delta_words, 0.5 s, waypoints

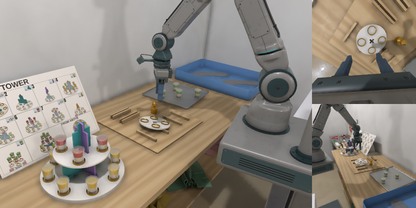R 40 448 1046, -1 100 0, -10 0 99, 61. Camera 630, 3 43 90, 100 -6 0

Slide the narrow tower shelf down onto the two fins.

R left 5 down 111 away 41 tipnear 7 cw 2 tipleft 6 open 21
